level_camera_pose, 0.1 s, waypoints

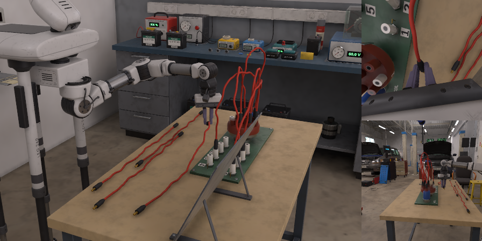R 120 652 1718, 3 100 1, -100 3 -6, 14. Base. Camera 1566, 0 35 94, 100 0 0
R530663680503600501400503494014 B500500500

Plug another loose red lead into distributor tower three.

R536658683506598480402502481000
